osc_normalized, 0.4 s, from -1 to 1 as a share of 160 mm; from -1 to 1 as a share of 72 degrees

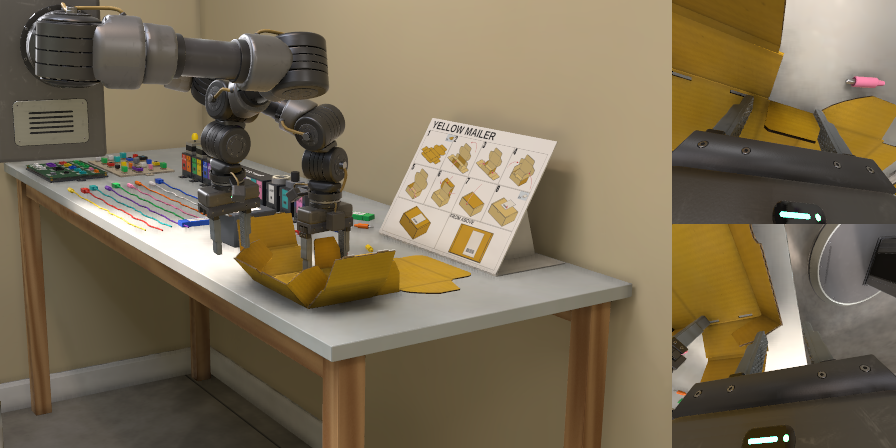R 395 -2 81, 7 11 -99, -98 -17 -9, 49. L 604 25 15, 1 0 -100, 96 27 1, 82. Base. Camera -184 -1917 595, 37 90 -23, 92 -38 1

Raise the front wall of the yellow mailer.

[-0.027, -0.235, 0.015, -0.009, -0.004, 0.000, 0.10, 0.000, 0.000, 0.000, 0.000, 0.000, 0.000, -0.48, 0.000, 0.000, 0.000]
